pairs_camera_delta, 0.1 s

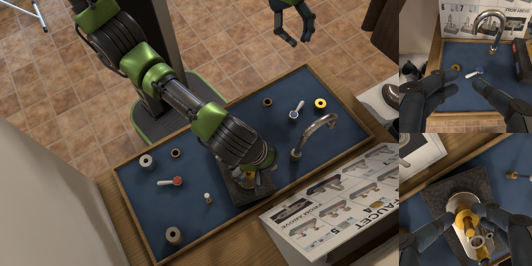R 130 108 834, -2 44 90, -100 6 -5, 27, tips 0 -23 144, 12 15 144, -12 27 147. L 268 -254 869, 39 89 24, -91 41 -8, 17, tips 0 18 145, 12 -17 147, -12 -16 147. Base. Camera 914, -12 -42 -90

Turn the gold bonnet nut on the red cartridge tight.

R: position x=+0 y=-3 z=+4 rotation rx=+0.4 ry=-0.2 rz=-0.2 grip=+12 thumb thumb_x=+0 thumb_y=-7 thumb_z=+2 index index_x=+0 index_y=+14 index_z=+2 middle middle_x=+0 middle_y=+0 middle_z=+0 | L: position x=+0 y=+0 z=+0 grip=+1 thumb thumb_x=+0 thumb_y=+0 thumb_z=+0 index index_x=+0 index_y=+0 index_z=+0 middle middle_x=+0 middle_y=+0 middle_z=+0
